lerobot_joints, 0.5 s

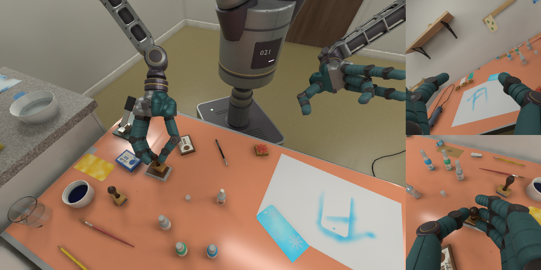R joints 105 63 54 127 1 -38 11, 512 -651 100, 69 -28 -67, -38 -92 0, 18, tips 0 -23 231, 37 17 233, 0 23 235, -37 18 233. L joints 39 75 17 129 116 72 -167, 622 -42 251, 75 -67 4, -53 -63 -56, 128, tips 0 80 232, 37 -164 207, 0 -76 235, -37 -164 207. Torso joints 175. Camera 937 -600 685, -60 19 -77, 33 94 -2
{"right_j1.pos": 105.3, "right_j2.pos": 62.5, "right_j3.pos": 53.7, "right_j4.pos": 126.5, "right_j5.pos": 1.4, "right_j6.pos": -37.6, "right_j7.pos": 11.0, "right_grip.pos": 9, "right_thumb_x.pos": 0.0, "right_thumb_y.pos": -23.4, "right_thumb_z.pos": 231.0, "right_index_x.pos": 36.8, "right_index_y.pos": 16.7, "right_index_z.pos": 233.2, "right_middle_x.pos": 0.0, "right_middle_y.pos": 22.6, "right_middle_z.pos": 234.9, "right_ring_x.pos": -36.8, "right_ring_y.pos": 17.8, "right_ring_z.pos": 233.2, "left_j1.pos": 38.5, "left_j2.pos": 75.0, "left_j3.pos": 16.7, "left_j4.pos": 129.1, "left_j5.pos": 115.6, "left_j6.pos": 72.5, "left_j7.pos": -167.5, "left_grip.pos": 63, "left_thumb_x.pos": 0.0, "left_thumb_y.pos": 79.5, "left_thumb_z.pos": 232.1, "left_index_x.pos": 36.8, "left_index_y.pos": -163.8, "left_index_z.pos": 206.9, "left_middle_x.pos": 0.0, "left_middle_y.pos": -76.4, "left_middle_z.pos": 234.5, "left_ring_x.pos": -36.8, "left_ring_y.pos": -163.8, "left_ring_z.pos": 206.8, "t1.pos": 175.4}

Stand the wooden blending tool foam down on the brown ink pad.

{"right_j1.pos": 105.0, "right_j2.pos": 63.1, "right_j3.pos": 53.2, "right_j4.pos": 126.1, "right_j5.pos": 1.1, "right_j6.pos": -37.9, "right_j7.pos": 10.9, "right_grip.pos": 1, "right_thumb_x.pos": 0.0, "right_thumb_y.pos": -18.8, "right_thumb_z.pos": 229.4, "right_index_x.pos": 36.9, "right_index_y.pos": 17.2, "right_index_z.pos": 233.6, "right_middle_x.pos": 0.0, "right_middle_y.pos": 16.3, "right_middle_z.pos": 232.9, "right_ring_x.pos": -36.9, "right_ring_y.pos": 18.2, "right_ring_z.pos": 233.7, "left_j1.pos": 38.6, "left_j2.pos": 75.0, "left_j3.pos": 16.7, "left_j4.pos": 129.2, "left_j5.pos": 115.6, "left_j6.pos": 72.6, "left_j7.pos": -167.5, "left_grip.pos": 63, "left_thumb_x.pos": 0.0, "left_thumb_y.pos": 79.8, "left_thumb_z.pos": 232.2, "left_index_x.pos": 36.9, "left_index_y.pos": -163.8, "left_index_z.pos": 207.6, "left_middle_x.pos": 0.0, "left_middle_y.pos": -76.8, "left_middle_z.pos": 234.5, "left_ring_x.pos": -36.9, "left_ring_y.pos": -163.8, "left_ring_z.pos": 207.1, "t1.pos": 175.4}
